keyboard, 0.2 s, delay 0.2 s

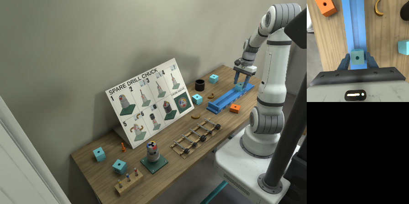R 441 732 1051, -16 98 -12, -63 -1 77, 49. Base. Camera 1690, -6 61 79, 100 9 0

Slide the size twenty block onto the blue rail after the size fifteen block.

> a43 r12 s11 e2 z18
